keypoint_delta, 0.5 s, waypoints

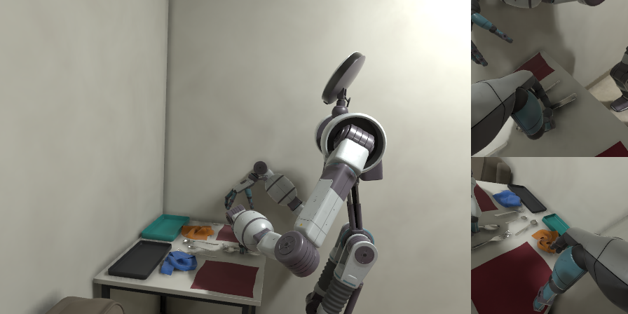R 59 547 1787, 0 100 0, -97 0 -23, 119, tips 21 -14 152, 30 130 154, 6 130 155. L 83 690 1494, 0 100 0, -25 0 -97, 0, tips 24 -45 133, 28 -68 135, 9 -55 83. Base. Camera 704, 1 14 99, 100 -6 0

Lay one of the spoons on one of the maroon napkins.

R500500500500500500500500500 L500488500499500499499500499t500497498i500501499m500500500 B500500500
